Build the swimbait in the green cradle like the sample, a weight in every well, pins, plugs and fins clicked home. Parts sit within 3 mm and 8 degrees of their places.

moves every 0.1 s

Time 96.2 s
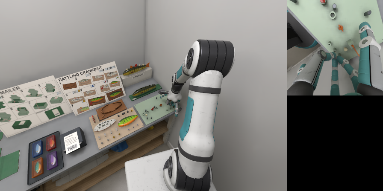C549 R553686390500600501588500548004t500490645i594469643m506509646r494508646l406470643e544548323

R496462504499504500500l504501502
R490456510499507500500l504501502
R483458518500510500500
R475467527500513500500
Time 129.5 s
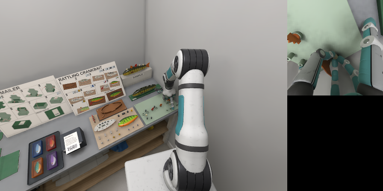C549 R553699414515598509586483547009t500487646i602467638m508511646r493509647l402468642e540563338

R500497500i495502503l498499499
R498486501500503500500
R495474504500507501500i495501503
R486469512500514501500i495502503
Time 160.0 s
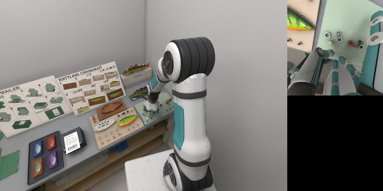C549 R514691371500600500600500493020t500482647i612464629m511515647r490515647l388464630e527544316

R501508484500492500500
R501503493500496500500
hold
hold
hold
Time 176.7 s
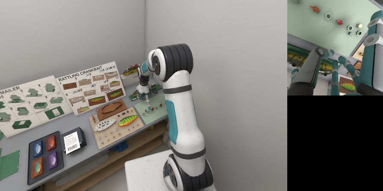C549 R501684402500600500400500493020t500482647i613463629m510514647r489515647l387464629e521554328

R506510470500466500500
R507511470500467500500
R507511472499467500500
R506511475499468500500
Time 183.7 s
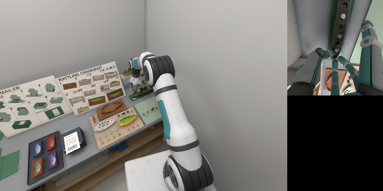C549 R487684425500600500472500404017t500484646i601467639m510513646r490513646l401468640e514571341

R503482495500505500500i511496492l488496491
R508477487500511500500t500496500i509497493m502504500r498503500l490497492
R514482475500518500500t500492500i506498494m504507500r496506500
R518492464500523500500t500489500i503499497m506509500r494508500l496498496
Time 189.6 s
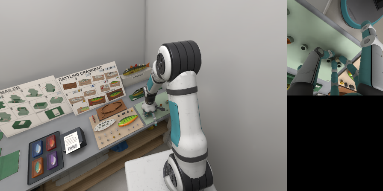C549 R510697376500600500401500485020t500484645i598468641m513514646r487514646l399467639e524549322

R491471524500501500500
R485472538500502501500
R481475548500503501500
R480479552500503500500
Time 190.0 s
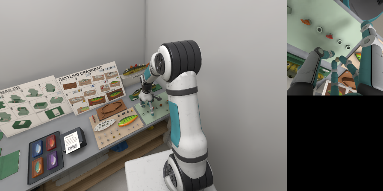C549 R504685392499600500401499488020t500484645i598468641m513514646r487514646l399467639e523549323

R479483553500502500500
R479485553500502501500
R480490551500502501500
R482496546500502500500
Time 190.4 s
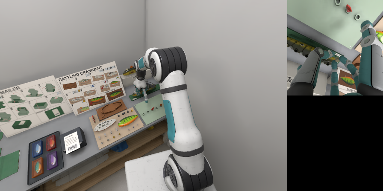C549 R494679415499600499400499491020t500484645i598468641m513514646r487514646l399467639e519560334

R487505534501502500500
R493511520501502501500
R498507508
hold
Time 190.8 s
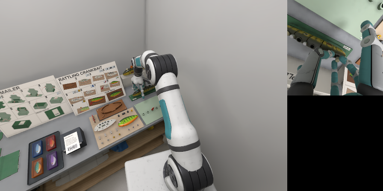C549 R490682425499600499400499493020t500484645i598468641m513514646r487514646l398467639e516570340

R501499499
hold
hold
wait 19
R501500500
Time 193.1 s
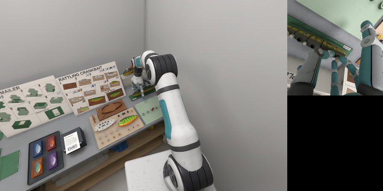C549 R490682426499600500400499493020t500484645i598468641m513514646r487514646l398467638e516570340

R502502500500500501500
R502503500
R501503499
R501503499
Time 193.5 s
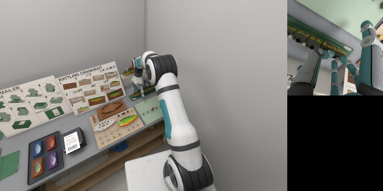C549 R490684426498600499400498493020t500484645i598468641m513514646r487514646l398467638e516570341

R501502499
R501501499
hold
hold
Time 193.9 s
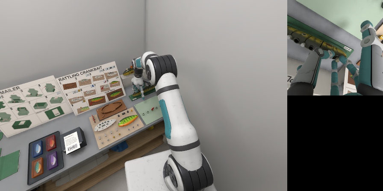C549 R490685426498600500400498493020t500484645i598468641m513514646r487514646l398467638e516571341

hold
hold
hold
hold
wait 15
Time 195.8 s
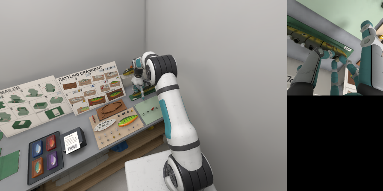C549 R490685426498600500400498493020t500484645i598468641m513514646r487514646l398467638e516571341

R502499500
R503499500l497499498
R504499499t500496501i504499497m498502500r502502500l496499497
R504499499t500490501i510497492m502506500r498506500l496499497
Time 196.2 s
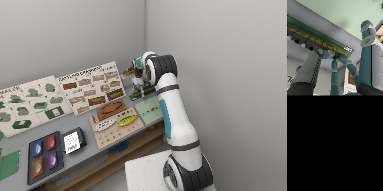C549 R491685426498600499400498493021t500483645i598468640m513515646r487514646l396466637e517571341

R504499500t500487502i512496491m504509501r496509501l495499496
R503499500i510497493m504508500r496508500l496499496
R502499499i506498495l496499496
Ri503499497l496499497
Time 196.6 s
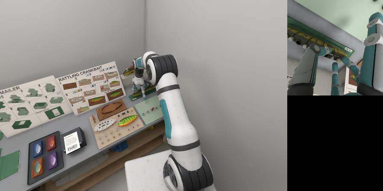C549 R492685426498600499400498493041t500471647i610464631m517523647r483523646l393465634e517571341

Ri502499498m500501500l497499497
Rl496499497
Rl496499496
Rl497499497
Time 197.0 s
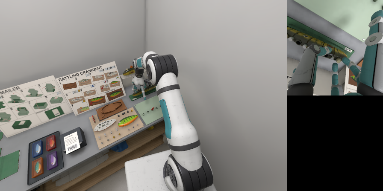C549 R492685426498600500400498493043t500471647i613463629m517524647r482524646l389464631e517571341

hold
hold
R499492499
R496486499t500502500m499499500r501499500
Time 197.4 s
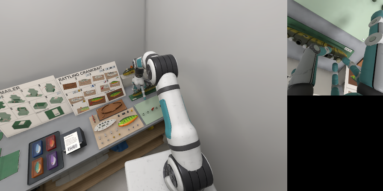C549 R491684426498600499400498493043t500471647i613463629m517524647r482524646l388464629e517570341

R491487499501500499500t500506500m497496500r503497500
R489494499501500498500
R493498499t500506500m497496500r502496500
Rt500506500m497496500r502496500
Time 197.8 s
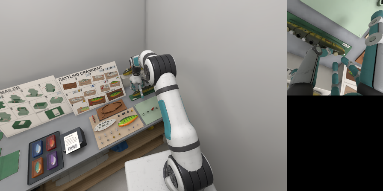C549 R488681426500600500400500493034t500477647i613463629m515521647r485521646l388464629e515569340

R501499499t500506500m497496500r502496500
Rt500506500m497496500r503496500
Rt500506500m497496500r503496500
Rt500506500m497496500r503496500
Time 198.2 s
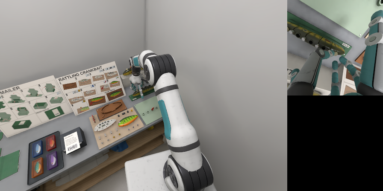C549 R487681426500600500400500493021t500484647i613463629m511516647r488517647l388464629e515569340

Rt500506500m497495500r503496500
Rt500506500m497495500r503496500
Rt500506500m497495500r503496500
Rt500506499m496495499r503496500
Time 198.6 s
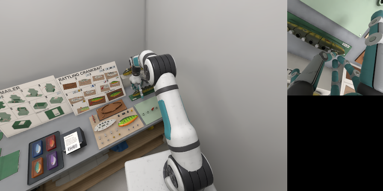C549 R487681426500600500400500493009t500492647i613463629m508511647r491512647l388464629e515569340

Rm496495499r503496500
Rm496495500r504496499
Rt500501500m496495502r504495500
Rm496495501r505495501
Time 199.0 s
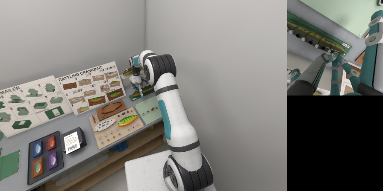C549 R487681426500600500400500493001t500494647i613463629m506507649r493508648l388464629e515569340

Rr505494501
R501502499t500511494i498501502m490489494r507492493l502500502
R501506499t500506496i494502505m493493496r505496494l506502505
R501509499t500504498i494502505m494495497r503499496
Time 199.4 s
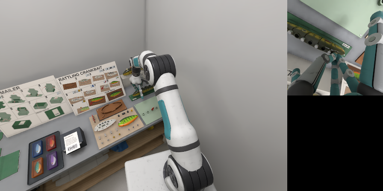C549 R487682426500600500400500493000t500495647i611464631m506505651r493506648l389464631e515570340

R501510499t500504498i494502505r504498497l506502505
R502514499i496501504m494496497l504501503
R502517499t500519488m486486490r511488490
R503519499t500531475i497501502m479475478r518479479l504501503
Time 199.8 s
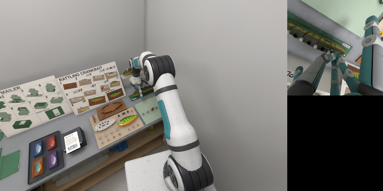C549 R487683427499600501400499493000t500494648i605466636m505503650r494505647l395466636e514571342

R503520499t500540461i498501501m472467465r523472468l506502504
Rt500537467i497501502m475470470r521476473l506502504
Rt500534471i494502504m477473474r519478477l506502504
Rt500531475i494502504m479476478r517481480l506502503
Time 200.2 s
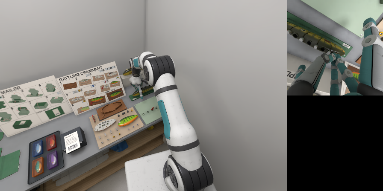C549 R487683427499600501400500493000t500495647i601467639m505502649r494504646l402468640e514571342

Rt500528480m481479482r515484484l503501502
R502518498t500524483m484482485r513486487l500500501
R502514498t500520487i501500499m486485489r511489490l497499499
R502508499t500516490i503499498m489489492r509492493l496499498
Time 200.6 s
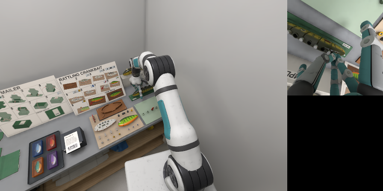C549 R487683427500600501400500493000t500494647i597468641m505502649r494503646l403469642e514571342

R502503499t500512494i504499497m491492495r507496496l496499497
R503498498499501500500t500508496i505498496m493495497r505498498l494498496
R505492497500506500500i506498496r505497497l494498496
R507486497501513499500t500507496r505497497l495498496
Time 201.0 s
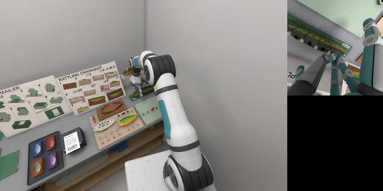C549 R488682425500600500400500497000t500495648i603467637m506504650r493505647l396466637e515570340

R513485494502522499500t500502497i505499497m496498498r503500498l496499497
R519490491502529499500t500493499i506498495m501506498r498506499l494498494
R524494490501533499500t500486500i506498494m503507496r495510500l492497493
R527497490502534499500t500488500i505498495m505511498
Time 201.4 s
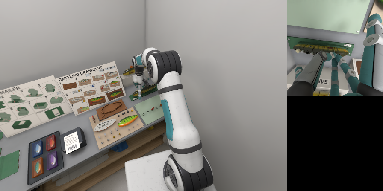C549 R495677423502600502407501537006t500488647i609465632m505506648r491510646l392465634e518563336

R528500489502534499500t500492500m506511498r497506500l494498494
R528501489502534499500l497499497
R529502489503534499500
R529503488503533499500l497499497
